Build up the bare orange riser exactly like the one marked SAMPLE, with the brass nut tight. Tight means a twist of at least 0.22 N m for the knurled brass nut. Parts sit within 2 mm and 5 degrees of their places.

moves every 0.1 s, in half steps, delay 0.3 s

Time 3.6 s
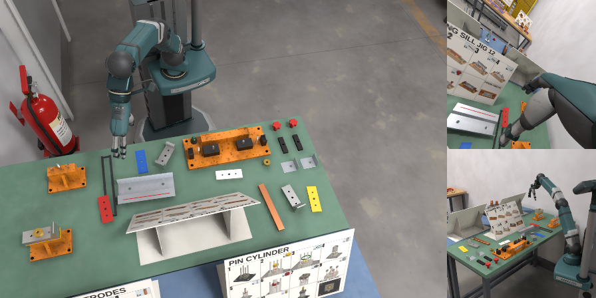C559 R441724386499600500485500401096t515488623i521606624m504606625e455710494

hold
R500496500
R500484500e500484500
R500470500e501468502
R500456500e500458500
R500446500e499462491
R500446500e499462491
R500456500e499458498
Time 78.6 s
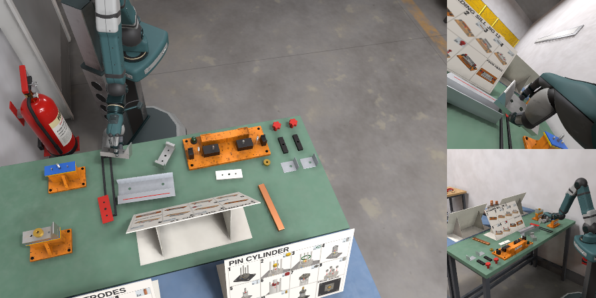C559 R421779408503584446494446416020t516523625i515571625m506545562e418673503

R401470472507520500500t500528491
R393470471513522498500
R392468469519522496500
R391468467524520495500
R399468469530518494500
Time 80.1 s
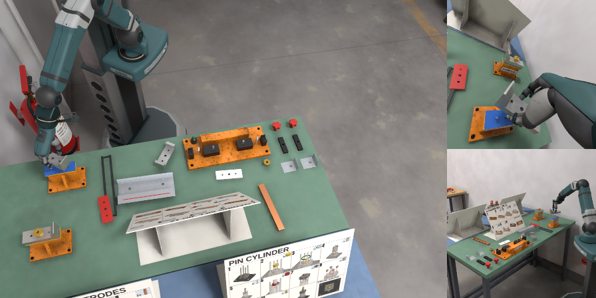C559 R369771392503600498461500408020t514524624i516572626m506545562e403679496

Rt505528491
hold
hold
hold
hold
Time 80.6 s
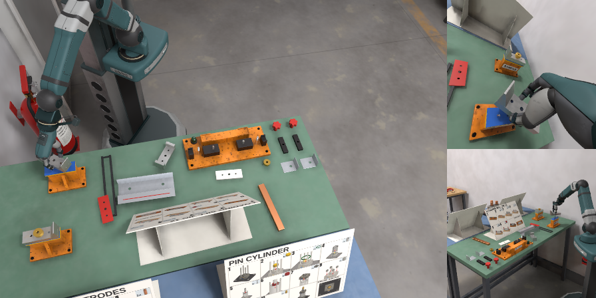C559 R369774392503600499461500408020t515524624i516572626m506545562e402680494

R501492502
hold
hold
hold
R498498501498506497500
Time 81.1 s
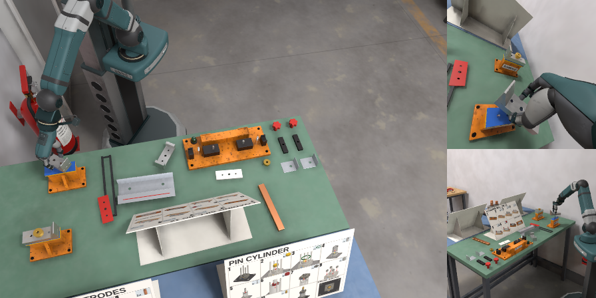C559 R369774392503600499461500408020t515524624i516572626m506545562e402680494

R497502502497512492500
R497506502497512492500
R498508501497510495500
R500510500
R501510502499502498500
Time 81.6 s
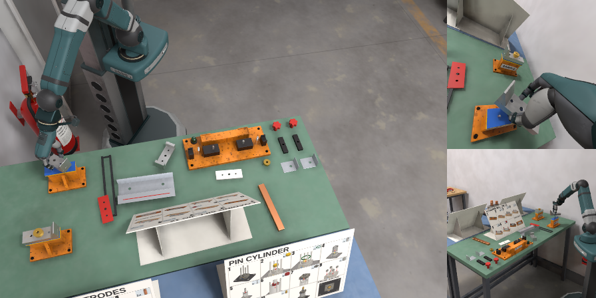C559 R369774392507600497456500410020t515524624i516572626m506545562e402680494

hold
hold
hold
R498502501
R498510501
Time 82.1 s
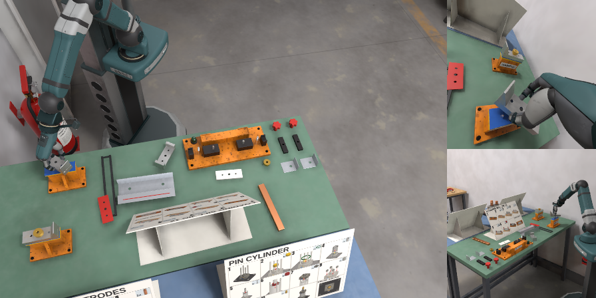C559 R369777392509600496453500412020t515524624i516572626m506545562e401681493

R500514500
R501512502501498502500
R501504502503490508500
R504498502505480514500
R506496501507474517500
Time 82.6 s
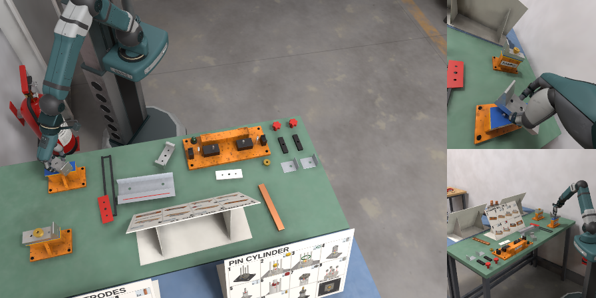C559 R369781392508600496454500411020t515524624i516572626m506545562e401682492

R506496501507474517500
R504496502506474518500
R504496502504472519500
R505496504504472519500
R505496504504474519500
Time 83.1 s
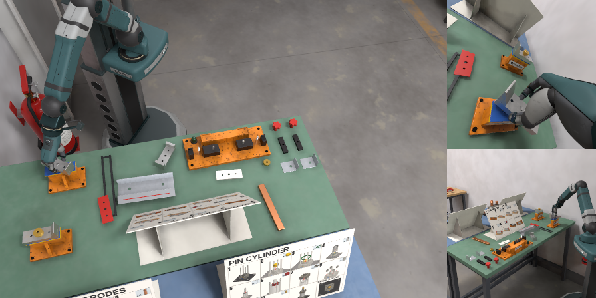C559 R369782392496600501471500404020t516524624i516572626m506545562e401682491

R505496504503474518500
R505496504502474520500
R505496504501474522500
R505496504499474523500
R506498505499474523500
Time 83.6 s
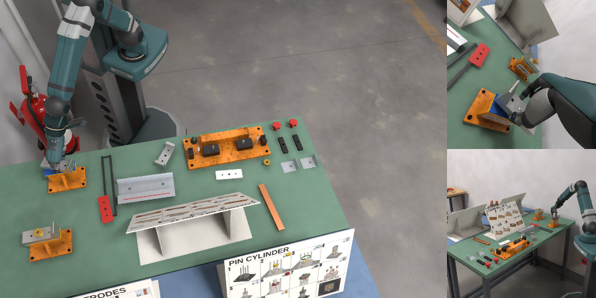C559 R369782393479598501494500400020t517524624i516572626m506545562e402681492

R505498507497474524500
R505498507496474525500
R505500507494474526500
R503502505496484518500
R504506502
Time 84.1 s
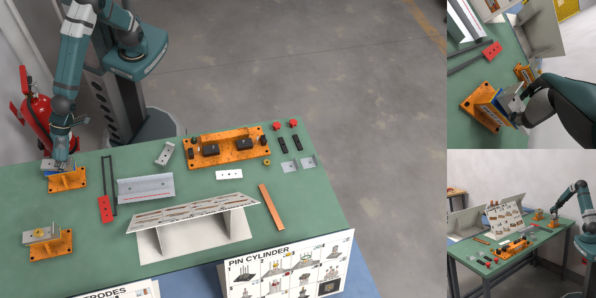C559 R370782394458590491520500402020t517524624i515572626m506545562e404680494

R503512500
R501514502t500528491
R501508502
hold
R501498502500500500500
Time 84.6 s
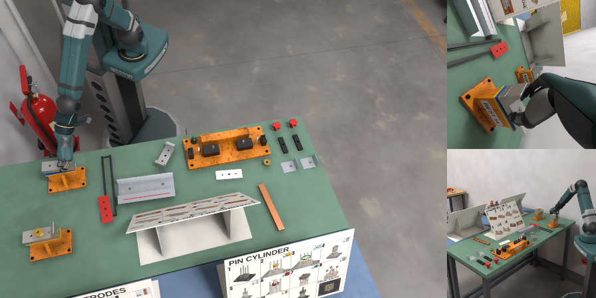C559 R370784394452587486528500404020t516524624i515572626m506545562e404680493

hold
R500500500t501521494i502481495
Rt500507499i500493499
Rt500499500i500501500
Rt500497500i500503500
Rt500496500i500505500
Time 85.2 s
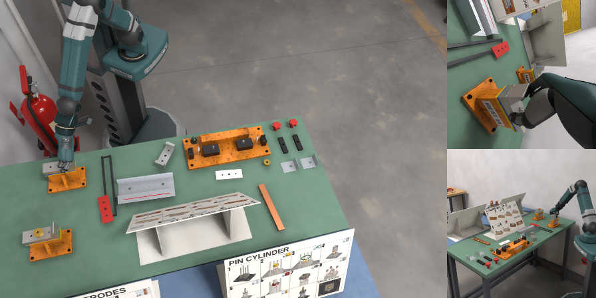C559 R370785394452587486528500404020t516524624i516572626m506545562e404680493

Rt500488499i500511499m500499505
Rt500490500i500507500m500499506
Rt500494500i500503500m500501507
Rm500500506
Rm500500505
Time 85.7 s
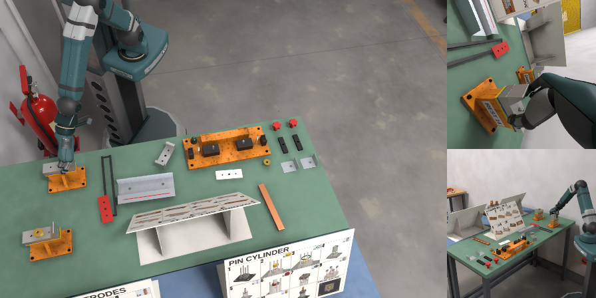C559 R370784394452587486528500404029t516517625i515579626m506544563e404680493

Rm500499504
hold
hold
R501474502t499502500i500498500
R506448501t500511499i501489499m500500498
